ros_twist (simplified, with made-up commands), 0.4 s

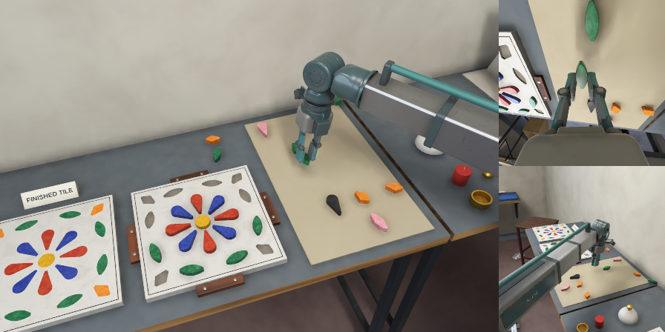R 694 328 68, -1 14 -99, -15 -98 -14, 20. Base. Camera 69 776 780, 65 -30 -70, -46 -89 -4

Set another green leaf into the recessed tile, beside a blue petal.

twist: {linear: {x: -0.015, y: 0.257, z: -0.013}, angular: {x: -0.20, y: -0.03, z: 0.27}}
gripper: {position: 0.010}
cmd_vel: {linear: {x: 0.000, y: 0.000}, angular: {z: 0.000}}
